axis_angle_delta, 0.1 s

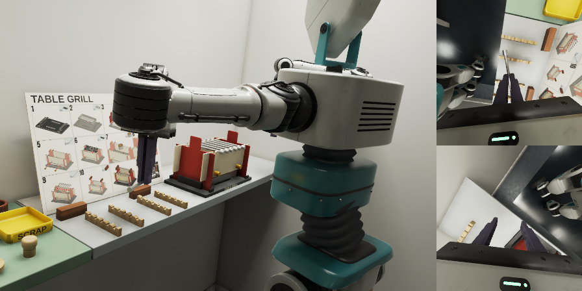R 437 -239 184, 0 -1 -100, -71 70 -1, 66. L 312 392 105, 0 1 -100, 83 56 1, 7. Base. Camera -436 818 397, 73 -65 -21, -64 -76 12

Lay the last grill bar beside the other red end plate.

right position: 0.0 0.0 0.0; rotation: 0.98 0.22 0.02 0.1
left position: 1.4 -3.5 2.7; rotation: -0.04 -0.04 1.00 9.5; gripper: 0.0
base: 0.0 0.0 0.0
